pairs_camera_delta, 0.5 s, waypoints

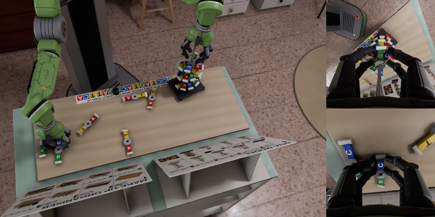R -405 133 1091, -5 53 84, 99 -11 13, 18, tips 18 -17 146, 18 18 146, -18 17 146, -18 -17 146. L 125 -214 1125, -11 49 86, 91 39 -10, 32, tips 18 24 147, 18 -24 147, -18 -24 146, -18 24 146. Base. Camera 1063, 6 -49 -87

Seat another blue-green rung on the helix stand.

R: position x=+2 y=-6 z=-7 grip=-15 thumb thumb_x=+0 thumb_y=+13 thumb_z=-5 index index_x=+0 index_y=-19 index_z=-8 middle middle_x=+0 middle_y=-20 middle_z=-8 ring ring_x=+0 ring_y=+21 ring_z=-9 | L: position x=+2 y=-7 z=-4 grip=-1 thumb thumb_x=+0 thumb_y=-1 thumb_z=-1 index index_x=+0 index_y=+0 index_z=+0 middle middle_x=+0 middle_y=+0 middle_z=+0 ring ring_x=+0 ring_y=+0 ring_z=+0 | base forward=+0 left=+0 turn_left=+0.0
